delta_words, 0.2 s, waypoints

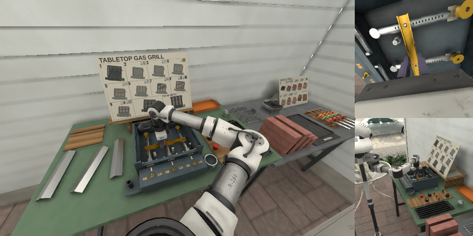R -87 509 421, 0 100 0, -31 0 95, 19. Base. Head -19 38. Camera 1442, 0 62 79, 100 0 0

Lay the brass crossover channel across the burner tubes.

R down 1 tipaway 0 open 15 B500500500
